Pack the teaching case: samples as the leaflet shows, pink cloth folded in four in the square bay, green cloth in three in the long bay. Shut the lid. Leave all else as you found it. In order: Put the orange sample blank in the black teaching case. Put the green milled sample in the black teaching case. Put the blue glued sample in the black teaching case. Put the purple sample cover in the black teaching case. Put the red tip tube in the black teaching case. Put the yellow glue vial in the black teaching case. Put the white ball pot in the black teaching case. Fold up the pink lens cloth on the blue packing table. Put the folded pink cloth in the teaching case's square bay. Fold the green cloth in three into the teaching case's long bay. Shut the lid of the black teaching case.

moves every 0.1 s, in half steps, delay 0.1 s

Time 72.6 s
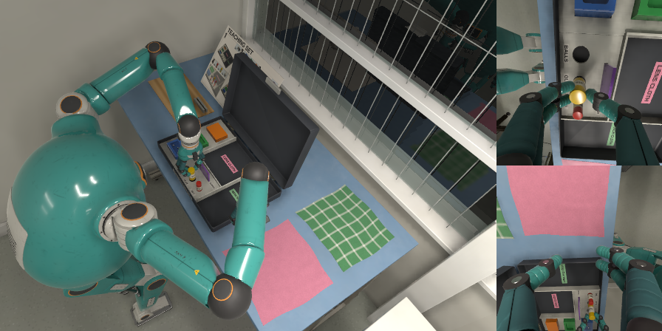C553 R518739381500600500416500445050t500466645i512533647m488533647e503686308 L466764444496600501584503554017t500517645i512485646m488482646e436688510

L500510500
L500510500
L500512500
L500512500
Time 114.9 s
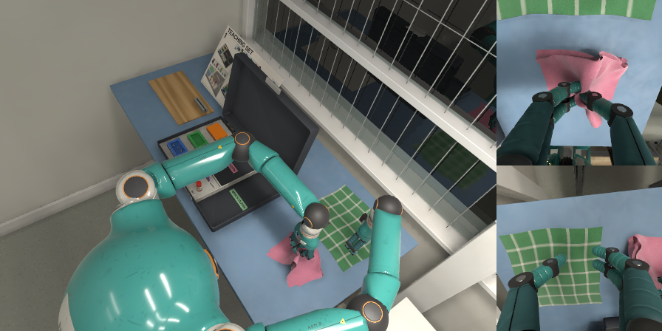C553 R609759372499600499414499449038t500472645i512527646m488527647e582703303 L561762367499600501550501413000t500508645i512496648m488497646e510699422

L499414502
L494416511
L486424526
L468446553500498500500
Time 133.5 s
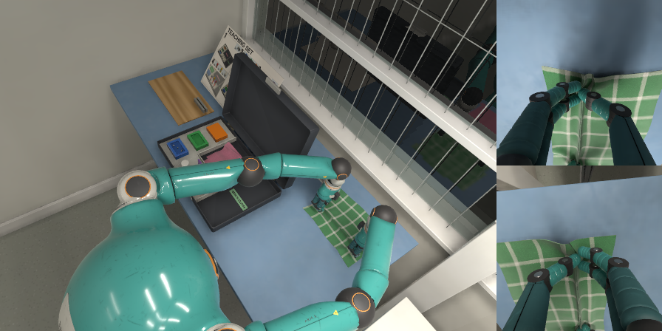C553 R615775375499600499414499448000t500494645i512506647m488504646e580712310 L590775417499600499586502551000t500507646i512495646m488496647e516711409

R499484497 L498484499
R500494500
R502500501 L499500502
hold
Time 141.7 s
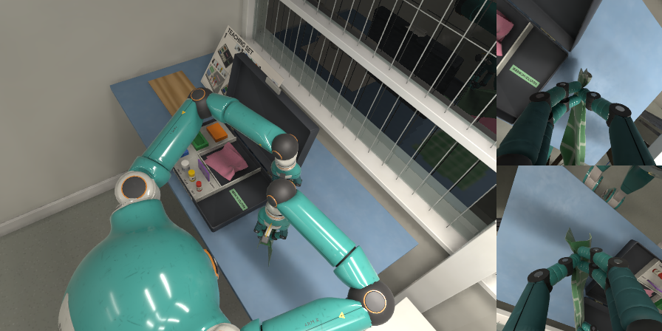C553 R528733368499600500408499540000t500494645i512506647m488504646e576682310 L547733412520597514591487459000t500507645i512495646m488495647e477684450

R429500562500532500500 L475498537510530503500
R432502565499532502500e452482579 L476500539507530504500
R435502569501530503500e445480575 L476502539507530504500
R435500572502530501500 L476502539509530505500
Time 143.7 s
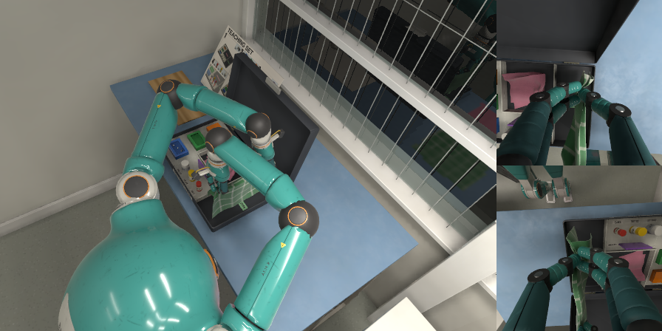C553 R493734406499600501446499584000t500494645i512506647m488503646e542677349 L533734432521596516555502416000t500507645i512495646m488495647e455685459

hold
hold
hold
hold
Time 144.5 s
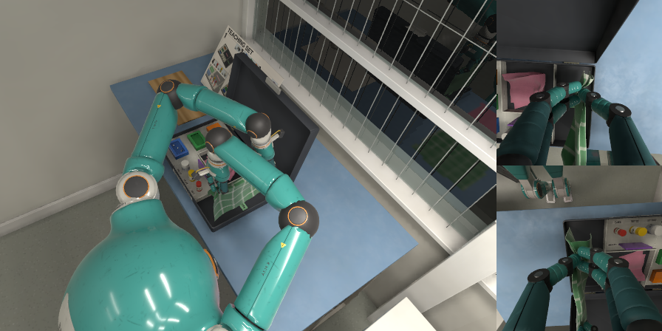C553 R493734406499600501446499584000t500494645i512506647m488503646e542677349 L533734431521596516555502416000t500507645i512495646m488495647e455685459

hold
hold
hold
hold
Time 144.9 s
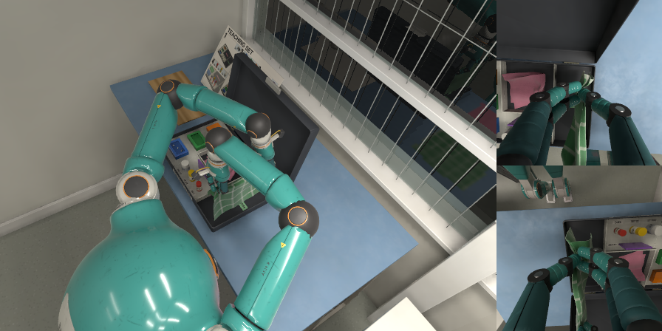C553 R493734406499600501446499584000t500494645i512506647m488503646e542677349 L533734431521596516555502416000t500507645i512495646m488495647e455685459

hold
hold
hold
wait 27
R496518507 L496518507
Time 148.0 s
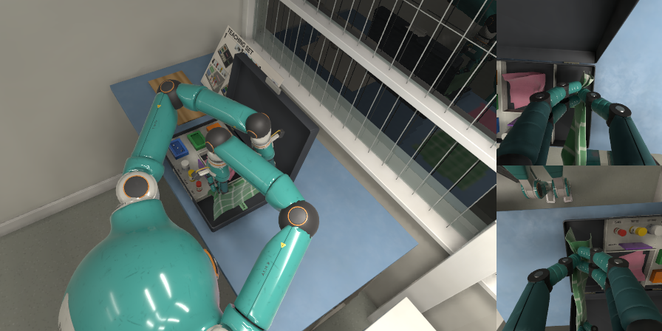C553 R493734406499600501446499584000t500494645i512506647m488503646e542677349 L533734431521596516555502416000t500507645i512495646m488495647e455685459

R491534511 L492534514
R491542513 L490542515e484508505
R491540516 L491542513
R489540517 L490540515
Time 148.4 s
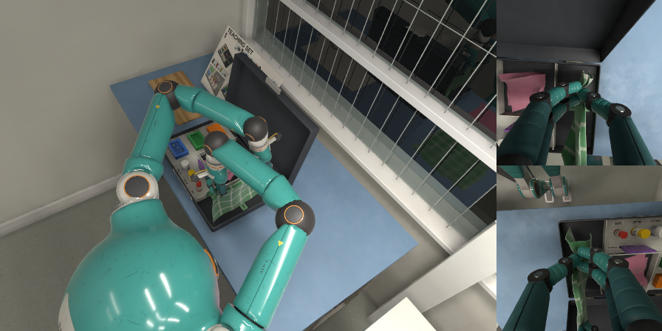C553 R491742409499600501446499584000t500494645i512506647m488503646e540682352 L531742434521596516555502416000t500507645i512495646m488495647e452688460

R488540518 L487540520
R485538524 L485538524500502500500
R483534527 L483536527
R482534529 L482534529
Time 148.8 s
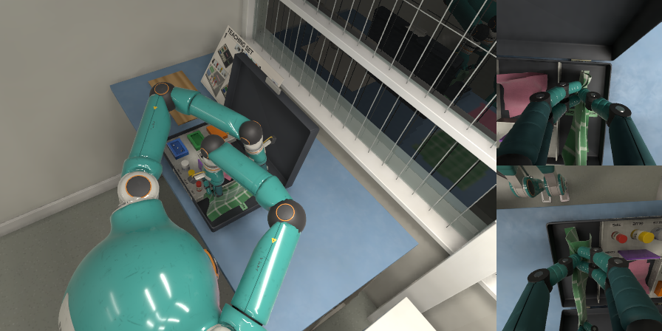C553 R488751414499600500446499584000t500494645i512506647m488503646e535687356 L528751439522596516554502416000t500507645i512495646m488495647e447691461

R482534529e467518518 L479534530
R482534529e465516517 L479534530
R481534531 L481534531
R481534531 L481534531
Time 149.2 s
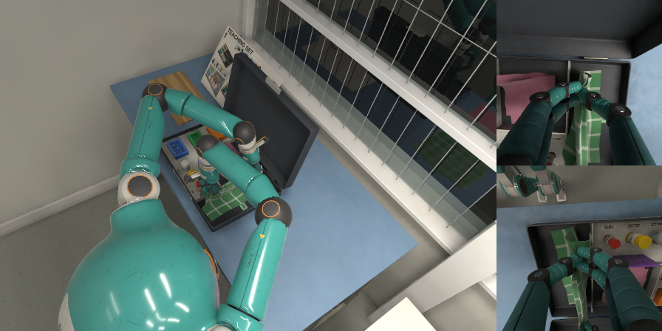C553 R483759420499600500446499584000t500494645i512506647m488503646e527692360 L524758446522596516554502416000t500507645i512495646m488495647e441693462

R484532525 L484534525
R497532505 L497532505
R510530485 L510528485
R520524472 L518524471
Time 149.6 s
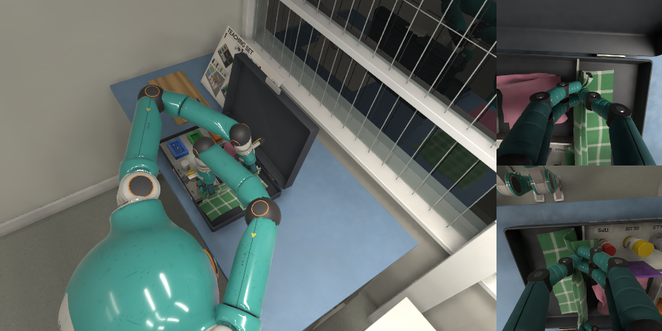C553 R482766422499600501446499584000t500494645i512506647m488503646e526697361 L523765448522596516554501416000t500507645i512495646m488495647e440696463

R523520467 L521522466
R521520466 L521520466
R521520466 L523520467e540508497
R520522468e534496484 L523520467
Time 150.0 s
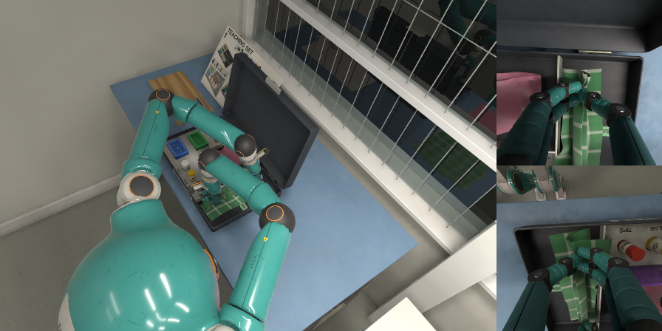C553 R487770414499600501446499584000t500494645i512506647m488503646e535697358 L527770440521596516554502416000t500507645i512495646m488495647e448698462

R520522468 L522520469
R517516473 L517518473
R514514478 L514516478
R509508489 L507510488
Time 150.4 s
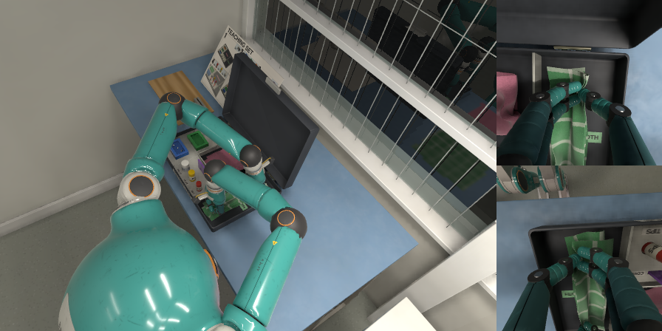C553 R491774408499600501446499584000t500494645i512506647m488503646e541697355 L531774434522596516554502416000t500507645i512495646m488495647e455701462

hold
L500500500
R498500499
hold
hold
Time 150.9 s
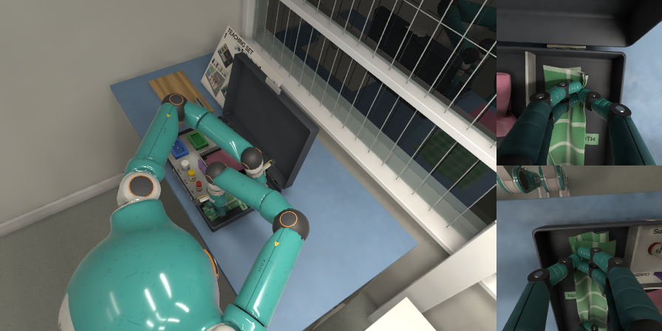C553 R491775408499600501446499584000t500494645i512506647m488503646e542697354 L532775434522596516554502416000t500507645i512495646m488495647e456702462

R504498493 L503498495
R509498489 L505498491
R509496487 L509498489
R509496487 L508498490
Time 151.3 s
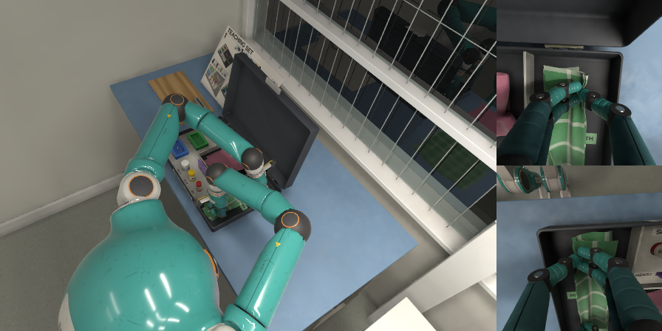C553 R493774406499600501446499584000t500494645i512506647m488503646e544697353 L532774432522596516554502416000t500507645i512495646m488495647e457702461

R505498491 L503498495
hold
hold
hold
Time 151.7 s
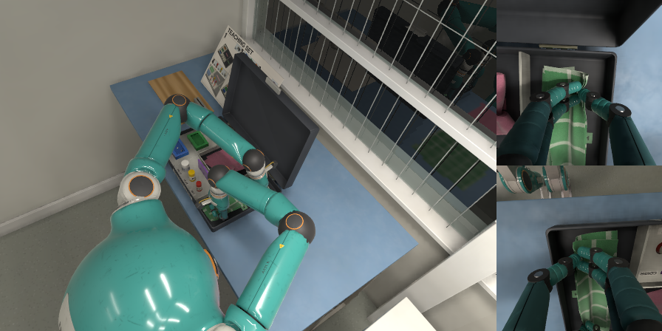C553 R494774405499600501446499584000t500494645i512506647m488503646e545696353 L533774431522596516554502416000t500507645i512495646m488495647e458702461

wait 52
Rt500513493i500489495m500492496 Lt500486492i500509495m500511494
Rt500501497i500500497m500503498 Lt500498497i500499498m500500498
Rt500489500i500511500m500514501 Lt500511499i500488500m500488499
Rt500485501i500514500m500517501 Lt500515501i500485501m500485500
Rt500484501i500514501m500515501 Lt500515501i500485501m500485500
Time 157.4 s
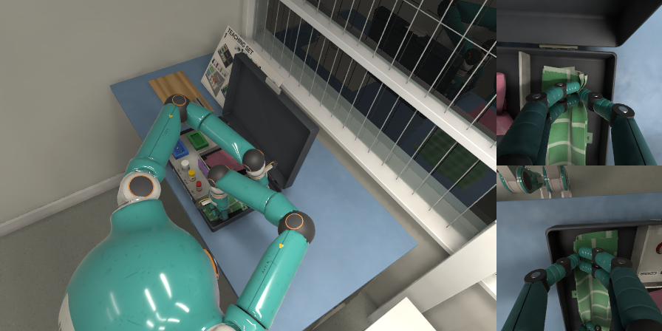C553 R493774405499600501446499584010t500486645i512513646m488513646e545696353 L533774431522596516554502416010t500514645i512487646m488487646e458702461

Rt500492500i500508500m500508500 Lt500508501i500492501m500492501
Rt500497500i500503500m500503500 Lt500502500i500497500
hold
R500486500 L500486500
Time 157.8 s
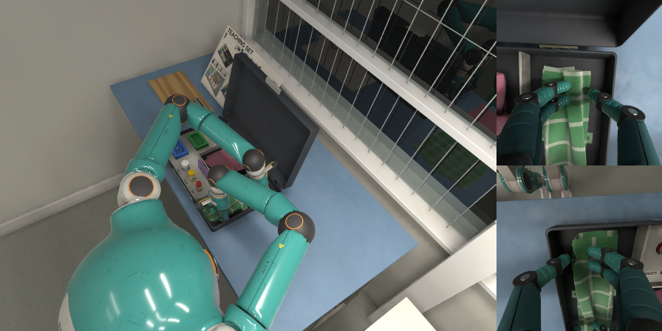C553 R493774405499600501446499584026t500478645i512520646m488521646e545696353 L533774431522596516554502416026t500522645i512479647m488479647e458702461

R500466500 L500466500
R500458500 L501458498
R500466500 L500464500
R500478500 L500478500
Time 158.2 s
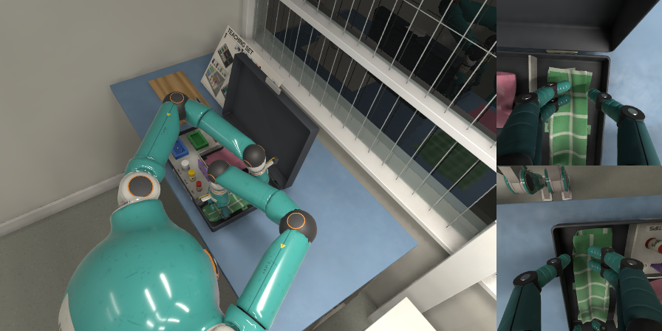C553 R493766405499600501446499584026t500478645i512521646m488521646e545693352 L533766431522596516554502416025t500522645i512479647m488479647e457698461

L500492500
R500498500
hold
hold
R500494500501500498500 L500492500
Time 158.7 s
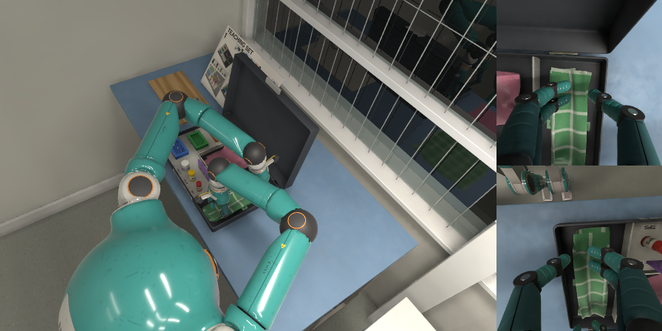C553 R493765405499600501446499584026t500478645i512521646m488521646e545692352 L533765431522596516554502416025t500522645i512479647m488479647e457698461

R502478501e505510496 L502474501501500498500e496502498
R502460501501500498500e504514493 L502454501e493498496
R502448501501500498500e497504489 L502444501501500498500e492488493
R498452499501500498500e491492488 L500450500503500499500e492480489
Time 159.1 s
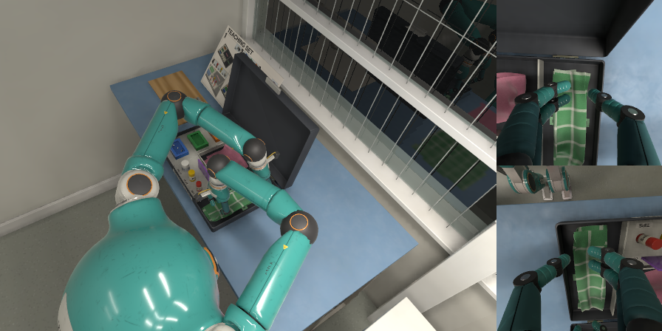C553 R494760405500600502446499584026t500478645i512521646m488521646e546693351 L533759431523596516554501416025t500522645i512479647m488479647e456697461

R498454499e485480485 L500452500e492470486
R500458500501500498500e482478483 L498456499e488468484
R500462500e478480481 L497462501e487470482
R498468499499500502500e475486479 L497472501e489474478
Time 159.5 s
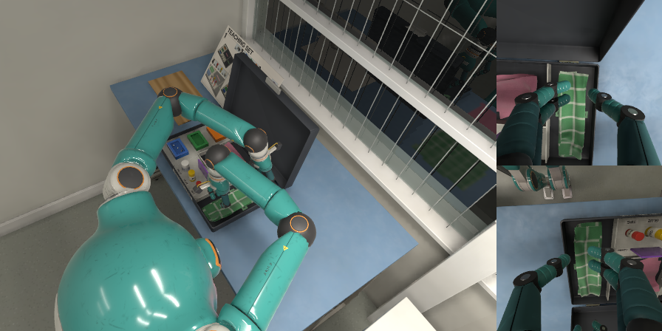C553 R494748405502600503446499584026t500478645i512521646m488521646e543689348 L533747431523596517554502416025t500522645i512479647m488479647e454691458

R498484499498500504500e473498478 L498490499498500504500e490484476
R498502499498500504500e483518486 L499510497e497504485
R501510498498500504500e496522495 L500516500498500504500
hold
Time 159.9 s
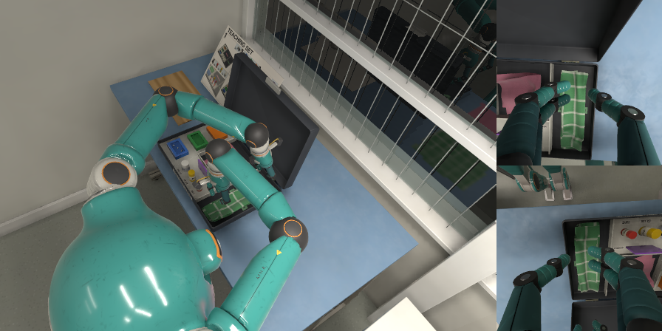C553 R493745404499600501446499584026t500478645i512521646m488521646e537691343 L533745431521596516554502416025t500522645i512479647m488479647e452689453

L502490501
hold
R502496496 L498494499499498497500t500502500i500498500m500498500
R514494483501492498500 L496490503497492496500
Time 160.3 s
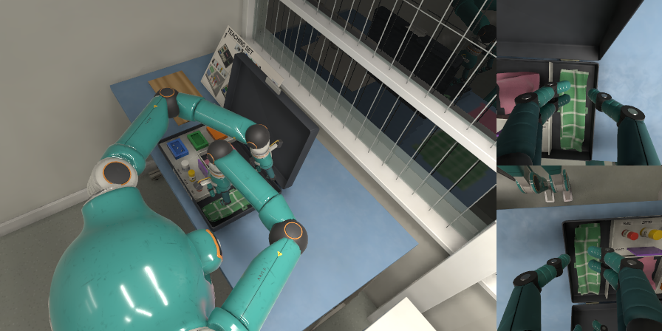C553 R494745404499600501446498584026t500478645i512521646m488521646e538690343 L533745431521596516554502416025t500522645i512479647m488479647e452689453

R528490465500484500500 L493482508495486497500t500502500m500498500
R546484445498476499500 L489472512493478496500
R558480432498470499500 L484462512489472494500
R563478423500466500500 L483458514489468491500
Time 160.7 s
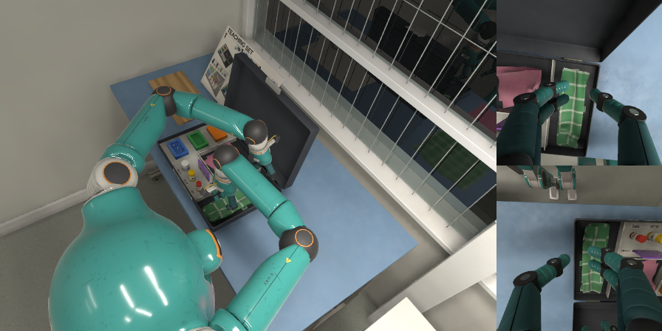C553 R501742395499600501434499575026t500478645i512521646m488521646e549690334 L531741433522597514565497424029t500524645i512477647m488477647e448687455

R567478420500466500500 L482458515489466491500
R567478420498466499500 L480458516488466493500
R567478420498464499500 L480456516488466493500
R567478420498464499500 L482456515488466493500
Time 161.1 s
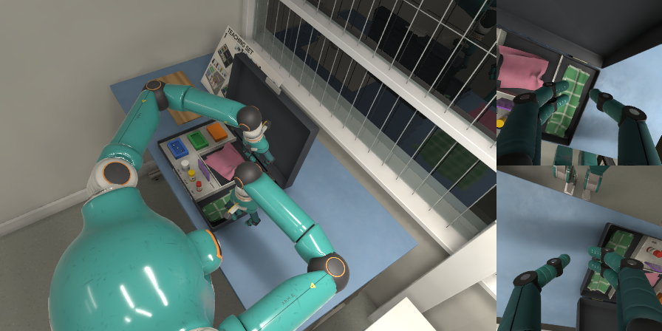C553 R516738378499600501417499555026t500478645i512521646m488521646e563689316 L527731436524596511582486444030t500524645i512477647m488477647e442683456

R565480419498466499500 L482456515488466493500
R567480420498466499500 L481458514488466493500
R567478420498464499500 L481458514488466493500
R567478420498464499500 L481456517489466491500
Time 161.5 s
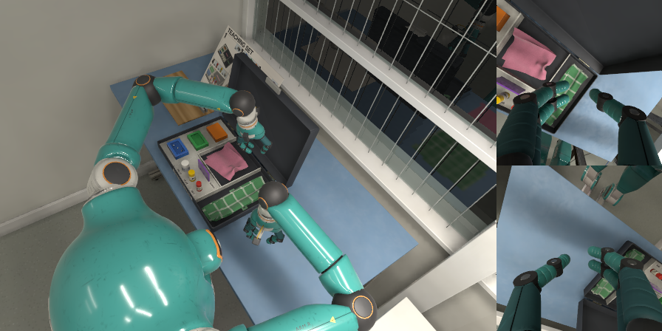C553 R531733360499600501405499531026t500478645i512521646m488521646e572687294 L523722440526596509592477469030t500524645i512477647m488477647e436679456

R566478422499466497500 L481458517488466493500
R562480425499468497500e507478404 L481458514488466493500
R558482432498470499500 L481458517488466493500
R543486446498476499500 L483460518488466493500
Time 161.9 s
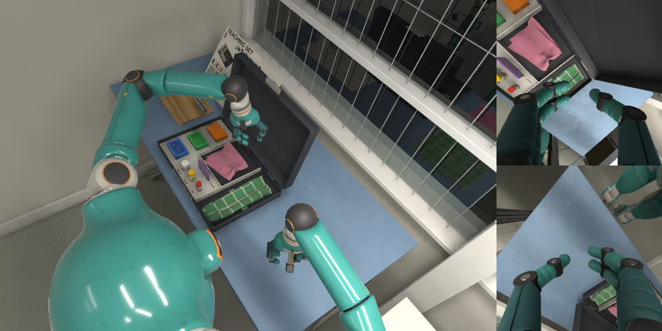C553 R545729343500600501400500506026t500478645i512521646m488521646e574683272 L519713443530595507595470497030t500524645i512477647m488477647e430675456

R528490465498484499500 L486462517489466491500
R514494483498492499500 L487464520489466491500
L490464522486466492500
L494466524488466493500
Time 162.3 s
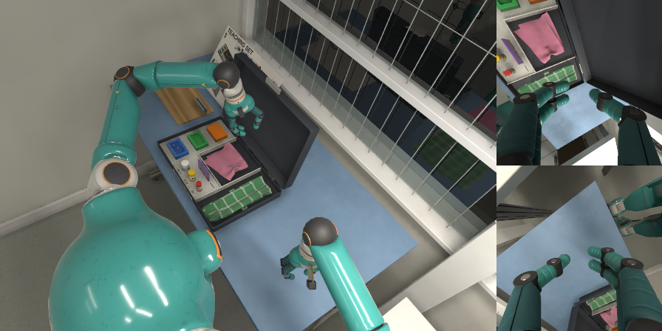C553 R551727336500600500400500495026t500478645i512521646m488521646e573682266 L516705447533594507592466521030t500524645i512477647m488477647e426672456

L495468525488468493500
L498464533489472494500
L504460543491476495500
L515456563495486497500
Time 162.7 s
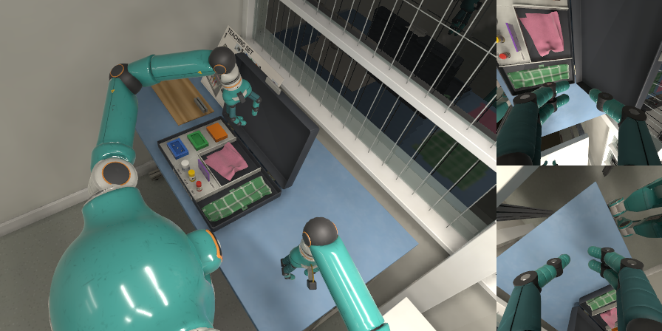C553 R551727336501600500400501495026t500478645i512521646m488521646e573682266 L515696454536593507581465548030t500524645i512477647m488477647e425670455

L528454582
R502500501 L539462587
L547470590
L546476582
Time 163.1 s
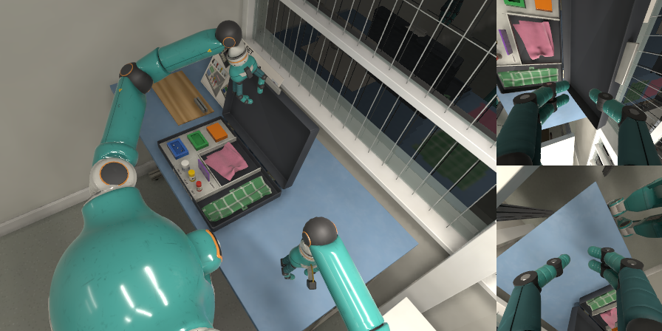C553 R551727336501600500400501495026t500478645i512521646m488521646e573682267 L522687472537593506578466552030t500524645i512477647m488477647e438668455

L539478570
L526486548
L516492529
hold
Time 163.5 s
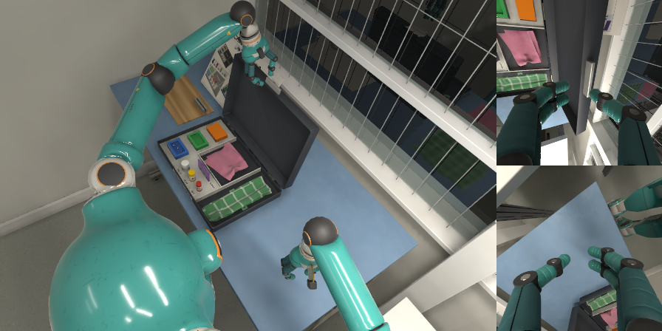C553 R551727336501600500400501495026t500478645i512521646m488521646e573682267 L529683485537593506579466552030t500524645i512477647m488477647e450665452

L503498504
hold
hold
hold
L511518501
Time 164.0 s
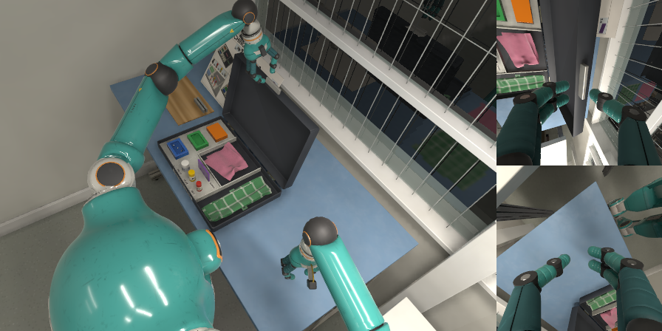C553 R551727336501600500400501495026t500478645i512521646m488521646e573682267 L530683486537593507578465551030t500524645i512477647m488477647e450665451

L522534501
L527542501
L525538500
L521534500501500503500
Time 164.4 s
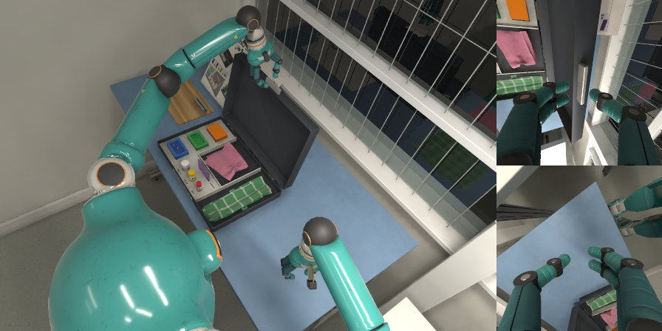C553 R551727336501600500400501495026t500478645i512521646m488521646e573682267 L535690487537593507578465551030t500524645i512477647m488477647e453668452

L516524500
L509512500
hold
hold
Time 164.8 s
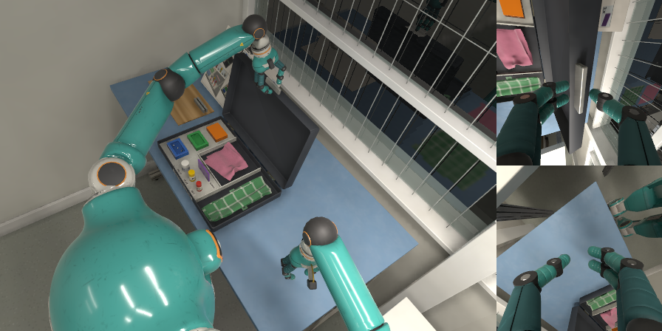C553 R551727336501600500400501495026t500478645i512521646m488521646e573682267 L538694487536593507579466551030t500524645i512477647m488477647e455669451

Lt500496500m500505500
Lt500495500
Lm500506500
Lt500495500m500500499
Lt500495500m500500499
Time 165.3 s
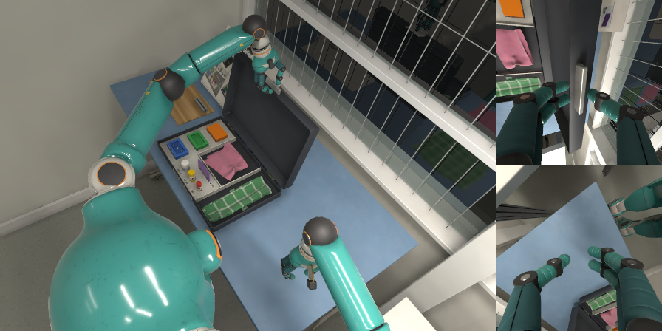C553 R551727336501600500400501495026t500478645i512521646m488521646e573682267 L537694486536593507579466551024t500519645i512477647m488480647e455670451

Lt500495500
Lt500495500
Lt500498500
Lt500498499i500503499m500503499
Lt500495497i500506498m500506498
Lt500492496i500507498m500507498
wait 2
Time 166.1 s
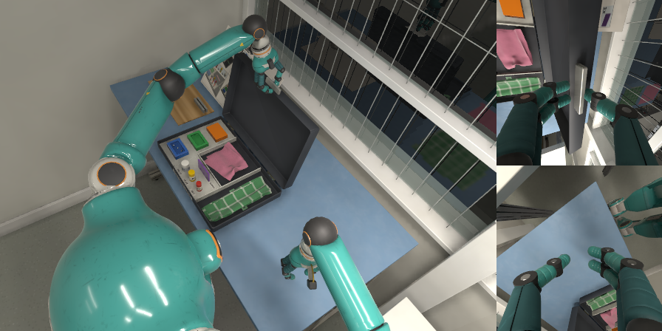C553 R551727336501600500400501495026t500478645i512521646m488521646e573682267 L538694487536593507579466551017t500514645i512479646m488481646e455670451

L478496486499502493500
L455494470499504486500
L434492459499506481500
L421496452497506480500
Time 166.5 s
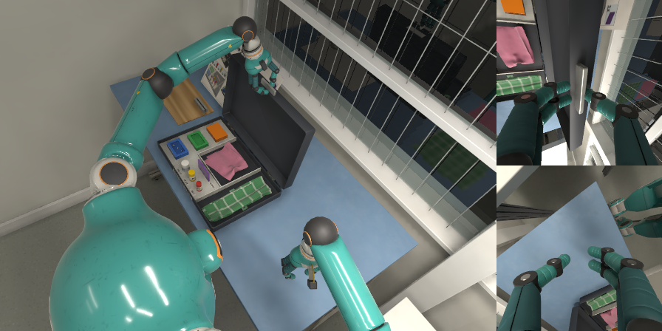C553 R551727336501600500400501495026t500478645i512521646m488521646e573682267 L529693481544590506577459550016t500514645i512479646m488482645e439672455

L418502450497508480500e364496503
L420506451497508480500
L420512451497508480500i500505499m500502500
L420520451499508481500
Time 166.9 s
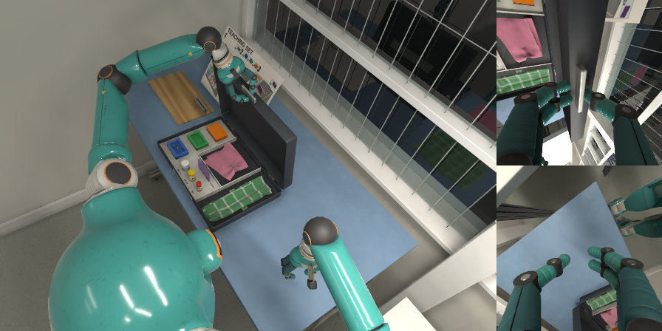C553 R551727336501600500400501495026t500478645i512521646m488521646e573682266 L511694470557582502572449547014t500512644i512480646m488484645e408669453

L421524449499510481500i500506499
L422530450498512483500t500494498
L426536452498510483500m500503499e420410405
L428540456499508481500t500495499e433444415
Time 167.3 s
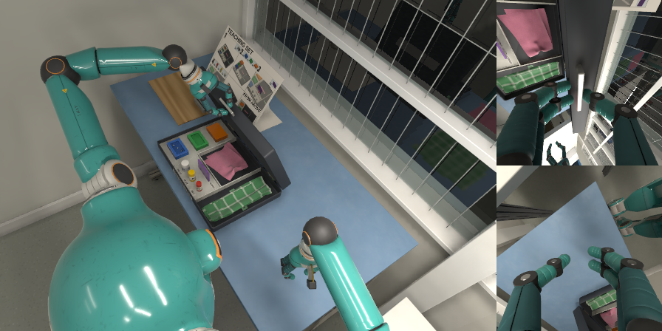C553 R551727336501600500400501495026t500478645i512521646m488521646e573682266 L494701459568574497567440542011t500510644i512480646m488485645e385650434

L429546459497508480500i500507498
L430552461499510481500m500502500
L433558463499512481500i500508498
L437566465501512482500i500505499m500501500
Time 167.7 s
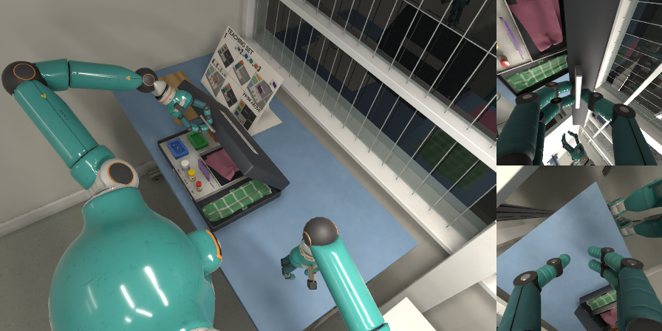C553 R551727336501600500400501495026t500478645i512521646m488521646e573682266 L479712450578562492560430539008t500509644i512483645m488487645e372649421

L440570467501510482500t500495498m500502499
L444574469500510484500i500502500
L448580469502510485500t500495498i500503500m500504499
L452582471504510484500m500505498
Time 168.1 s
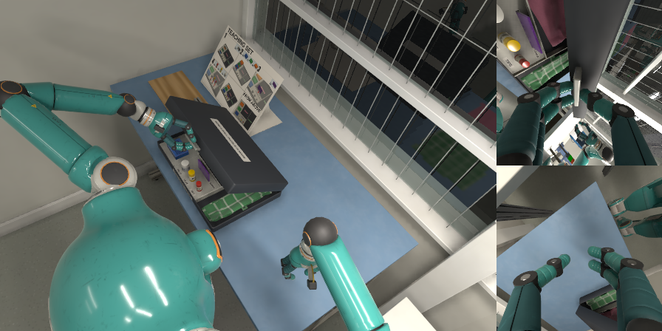C553 R551727336501600500400501495026t500478645i512521646m488521646e573682266 L467727443585551487552422535006t500508643i512484645m488485646e362661415

L455584473506506485500m500506498e482544495
L461582476506502489500m500507498e494530503
L473564483506502494500m500508498e497524505
L483544489505502496500t500496499i500503499m500507498e501518507
